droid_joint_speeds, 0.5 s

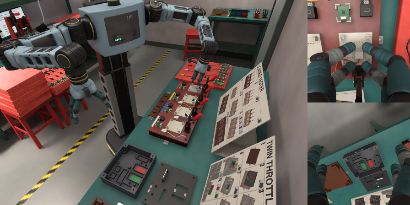R joints 80 79 -73 113 -89 97 123, 417 -359 258, 0 0 -100, 0 100 0, 112, tips 19 -66 131, 19 66 131, -19 66 131, -19 -66 131. L joints 66 66 -85 105 87 -82 -29, 401 288 99, -19 -8 -98, -39 92 0, 9, tips 19 13 131, 19 -13 131, -19 -13 131, -19 13 131. Torso joints 756. Base. Camera 981 -472 707, -62 46 -64, 62 78 -5

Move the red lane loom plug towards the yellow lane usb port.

[0.00, 0.00, 0.00, 0.00, 0.00, 0.00, 0.00, 0.00, 0.000, 0.000, 0.000, 0.000, 0.000, 0.000, 0.000, 0.000, 0.000, 0.000, 0.000, 0.000, -0.01, 0.00, 0.00, 0.00, 0.00, 0.01, 0.00, 0.91, 0.000, 0.000, 0.000, 0.000, 0.000, 0.000, 0.000, 0.000, 0.000, 0.000, 0.000, 0.000, 0.000, 0.000, 0.000, 0.000]
